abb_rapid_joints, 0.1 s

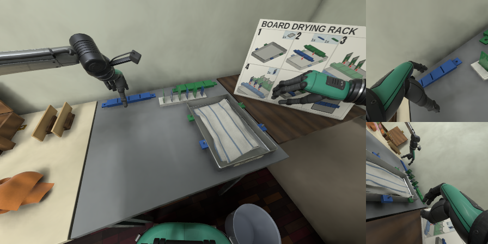R joints 56 91 -46 102 162 -44 -98, 552 -315 107, 47 39 -79, 28 78 56, 20, tips 15 29 125, 23 64 125, 7 64 125, -10 40 66, -22 39 59. L joints 127 56 -112 105 64 -70 75, 619 253 61, -1 0 -100, -94 -34 1, 96, tips 15 12 123, 24 -105 124, 6 -106 125, -10 -40 66, -22 -39 60. Torso joints 124. Base. Head 1 32. Camera 215 2 370, 65 2 -76, 2 -100 -1
T_ROB_R: MoveAbsJ [56.5,91.4,-46.3,102.0,161.9,-44.1,-97.5], vmax, fine, tool0;
T_ROB_R: g_MoveTo 19.9;
T_ROB_R: Set_thumb [15.0,29.3,124.5];
T_ROB_R: Set_index [23.5,64.1,125.3];
T_ROB_R: Set_middle [6.6,64.1,125.4];
T_ROB_R: Set_ring [-9.8,40.4,66.2];
T_ROB_R: Set_little [-21.7,39.2,59.4];
T_ROB_L: MoveAbsJ [127.0,55.9,-112.0,105.2,63.7,-69.8,75.3], vmax, fine, tool0;
T_ROB_L: g_MoveTo 96.0;
T_ROB_L: Set_thumb [14.7,12.4,122.8];
T_ROB_L: Set_index [23.6,-105.4,124.4];
T_ROB_L: Set_middle [6.4,-106.1,125.4];
T_ROB_L: Set_ring [-10.1,-40.5,66.0];
T_ROB_L: Set_little [-21.6,-38.9,59.7];
Set_torso [123.7];
Set_base [0.0,0.0,0.0];
Set_head [1.4,32.4];

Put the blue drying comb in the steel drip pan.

T_ROB_R: g_MoveTo 19.8;
T_ROB_R: Set_thumb [15.1,29.6,124.5];
T_ROB_R: Set_index [23.5,64.2,125.3];
T_ROB_R: Set_middle [6.5,63.5,125.3];
T_ROB_R: Set_ring [-9.8,40.4,65.8];
T_ROB_R: Set_little [-21.5,39.2,59.6];
T_ROB_L: MoveAbsJ [126.7,55.8,-112.1,104.9,63.5,-69.6,75.3], vmax, fine, tool0;
T_ROB_L: Set_thumb [14.8,12.5,122.8];
T_ROB_L: Set_index [23.5,-104.8,124.9];
T_ROB_L: Set_middle [6.3,-106.8,124.7];
T_ROB_L: Set_ring [-10.2,-40.6,65.7];
T_ROB_L: Set_little [-21.4,-38.9,59.7];
